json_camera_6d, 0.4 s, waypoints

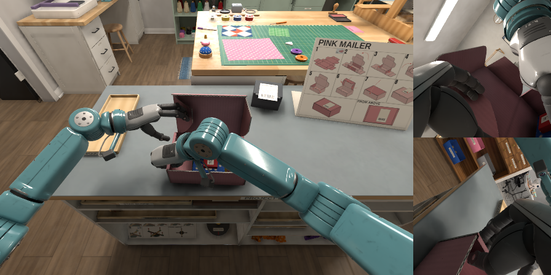R -111 82 554, -7 36 93, -100 -4 -6, 3, tips 15 36 123, 20 55 125, 5 55 124. L -93 -29 549, 67 31 68, -67 64 37, 78, tips 15 0 124, 21 -94 125, 4 -93 125. Base. Head 0 48. Camera 1330, 0 -67 -74
{"right": {"position": [-0.111, 0.082, 0.554], "rotation": [-0.016, 0.933, -0.359, -0.998, -0.039, -0.057], "gripper": 0.003, "thumb": [0.015, 0.036, 0.123], "index": [0.020, 0.055, 0.125], "middle": [0.005, 0.055, 0.124]}, "left": {"position": [-0.093, -0.029, 0.549], "rotation": [0.322, 0.701, -0.636, -0.670, 0.644, 0.371], "gripper": 0.078, "thumb": [0.015, 0.000, 0.124], "index": [0.021, -0.094, 0.125], "middle": [0.004, -0.093, 0.125]}, "base": [0.000, 0.000, 0.000], "head": [0.000, 0.839]}

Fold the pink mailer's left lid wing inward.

{"right": {"position": [-0.112, 0.083, 0.555], "rotation": [-0.014, 0.933, -0.359, -0.998, -0.037, -0.057], "gripper": 0.000, "thumb": [0.019, 0.064, 0.110], "index": [0.020, 0.033, 0.115], "middle": [0.004, 0.048, 0.120]}, "left": {"position": [-0.143, -0.006, 0.546], "rotation": [0.324, 0.701, -0.636, -0.670, 0.645, 0.369], "gripper": 0.079, "thumb": [0.015, 0.000, 0.124], "index": [0.021, -0.094, 0.125], "middle": [0.004, -0.095, 0.126]}, "base": [0.000, 0.000, 0.000], "head": [0.000, 0.839]}
